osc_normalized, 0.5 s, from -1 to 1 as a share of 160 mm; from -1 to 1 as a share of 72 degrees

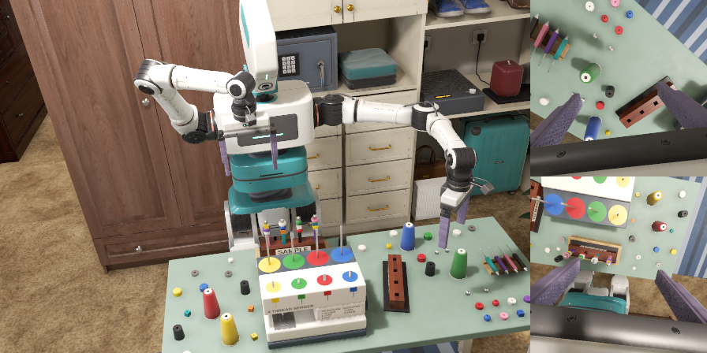R 370 -73 485, 0 0 -100, 0 -100 0, 128. L 491 507 238, 0 0 -100, 70 -71 0, 128. Base. Camera 1663 -105 1270, -84 5 -54, 11 99 -9

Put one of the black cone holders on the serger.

[0.011, -0.123, -0.718, 0.000, 0.000, 0.000, -0.37, 0.000, 0.000, 0.000, 0.000, 0.000, 0.000, -1.00, 0.000, 0.000, 0.000]
